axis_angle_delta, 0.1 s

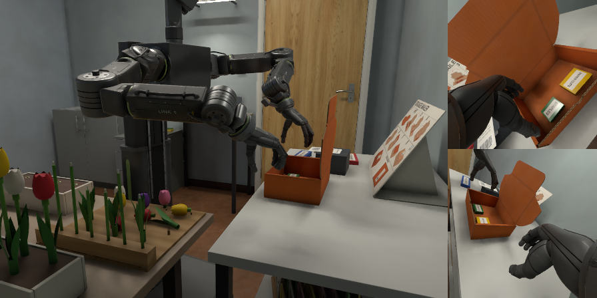R 539 -302 193, 0 25 -97, 70 70 18, 40, tips 13 13 105, 18 66 105, 3 66 105, -11 66 102, -23 68 91. L 510 45 184, -4 -2 -100, -99 9 4, 71, tips 12 3 104, 18 -81 105, 3 -81 105, -11 -81 102, -23 -80 89. Base. Camera 819 -1019 413, -47 85 -23, 88 48 0

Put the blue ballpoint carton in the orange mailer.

right position: 0.0 0.0 0.0; rotation: -1.00 -0.09 -0.05 0.1; gripper: 4.0; thumb: -0.1 0.0 0.0; middle: 0.0 0.0 0.0; little: -0.1 0.0 0.0
left position: -2.8 6.0 -0.4; rotation: 0.33 -0.10 -0.94 0.7; gripper: 7.1; thumb: 0.0 0.0 0.0; index: 0.0 0.0 0.0; middle: 0.0 0.0 0.0; ring: 0.0 0.0 0.0; little: 0.0 0.1 0.0
base: 0.0 0.0 0.0
